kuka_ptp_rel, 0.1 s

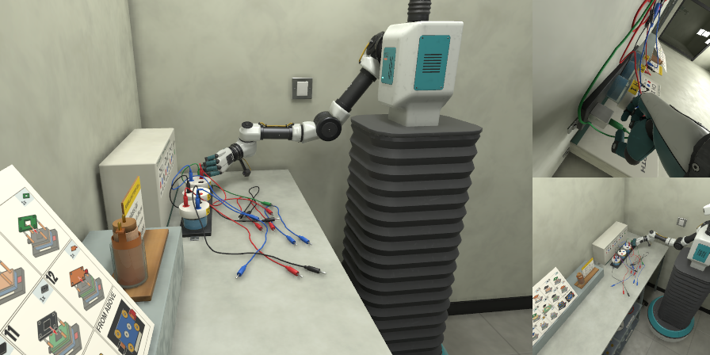R joints 28 8 63 77 -43 -160, 682 -165 76, 98 0 -22, -2 100 -6, 8, tips 17 31 106, 18 64 108, 6 44 68, -10 41 59, -22 40 54. Torso joints 452. Base. Camera 605 1183 512, -12 -94 -33, -99 13 0

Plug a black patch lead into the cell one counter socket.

PTP_REL {A1 -2.23, A2 0.16, A3 5.04, A4 -2.52, A5 -0.90, A6 5.01}
GRIP(8.5)
SET_thumb({thumb_x 0.5, thumb_y -1.6, thumb_z -0.3})
SET_index({index_x -0.2, index_y 1.9, index_z 0.0})
SET_middle({middle_x 0.0, middle_y -0.2, middle_z 1.3})
SET_ring({ring_x 0.0, ring_y -1.3, ring_z 1.4})
SET_little({little_x 0.8, little_y -1.1, little_z 2.1})
